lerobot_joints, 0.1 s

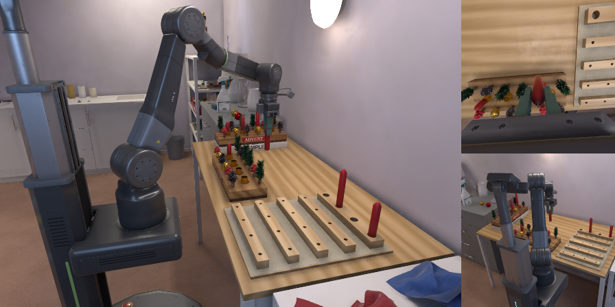R joints -31 34 73 0 73 31, 548 216 238, 0 0 -100, 1 -100 0, 22. Torso joints 410. Base. Camera 163 -826 550, 20 92 -35, 97 -22 -1
{"j1.pos": -30.9, "j2.pos": 34.0, "j3.pos": 73.0, "j4.pos": -0.1, "j5.pos": 73.0, "j6.pos": 30.6, "grip.pos": 20, "t1.pos": 409.8, "forward.pos": 0.0, "left.pos": 0.0, "turn_left.pos": 0.0}

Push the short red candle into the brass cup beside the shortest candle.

{"j1.pos": -36.4, "j2.pos": 32.2, "j3.pos": 74.3, "j4.pos": 0.1, "j5.pos": 73.6, "j6.pos": 36.1, "grip.pos": 18, "t1.pos": 409.8, "forward.pos": 0.0, "left.pos": 0.1, "turn_left.pos": 0.0}
